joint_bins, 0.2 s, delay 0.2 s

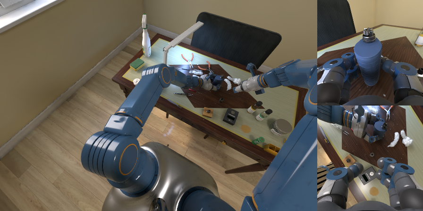R joints -20 49 -30 86 38 40 8, 599 -97 209, 24 37 -90, 82 -58 -1, 25, tips 0 -25 116, 15 23 117, -15 23 117. L joints 14 88 11 56 96 39 -67, 714 14 56, 66 -71 -24, -73 -68 0, 33, tips 0 28 115, 15 -27 117, -16 -27 117. Torso joints 186. Camera 38 34 753, 42 26 -87, 52 -85 0

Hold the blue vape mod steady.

115 145 115 111 121 140 161 58 128 128 128 128 128 128 128 128 128 137 117 133 164 150 132 91 40 128 128 128 128 128 128 128 128 128 128
